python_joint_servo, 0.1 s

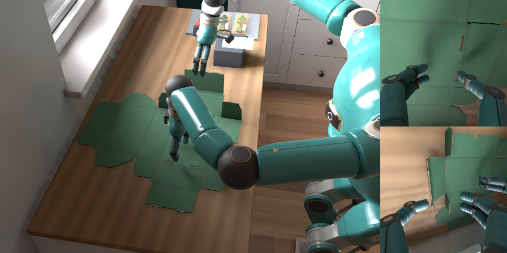R joints 111 71 -65 100 102 -81 -32, 555 -154 151, 12 27 -96, 3 96 28, 57, tips 0 -36 135, 12 38 140, -12 38 140. L joints 108 47 -72 83 86 -88 -34, 585 90 33, 4 0 -100, 6 100 0, 55, tips 0 35 144, 12 -38 146, -12 -35 144. Torso joints 365. Base. Camera 402 896 951, 13 -70 -71, -99 -17 -1
right.servo_j([1.941, 1.241, -1.143, 1.740, 1.786, -1.410, -0.560])
right.gripper.move(0.057)
right.move_thumb(0.000, -0.036, 0.135)
right.move_index(0.012, 0.038, 0.140)
right.move_middle(-0.012, 0.038, 0.140)
left.servo_j([1.892, 0.815, -1.260, 1.445, 1.506, -1.533, -0.588])
left.gripper.move(0.055)
left.move_thumb(0.000, 0.035, 0.144)
left.move_index(0.012, -0.038, 0.146)
left.move_middle(-0.012, -0.035, 0.144)
torso.move(0.365)
base.move(0.000, 0.000, 0.000)

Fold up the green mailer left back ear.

right.servo_j([2.009, 1.128, -1.171, 1.692, 1.753, -1.481, -0.477])
right.gripper.move(0.101)
right.move_thumb(0.000, -0.062, 0.145)
right.move_index(0.012, 0.061, 0.147)
right.move_middle(-0.012, 0.061, 0.147)
left.servo_j([1.940, 0.850, -1.246, 1.414, 1.559, -1.569, -0.642])
left.gripper.move(0.020)
left.move_thumb(0.000, 0.024, 0.137)
left.move_index(0.012, -0.028, 0.142)
left.move_middle(-0.012, -0.026, 0.138)
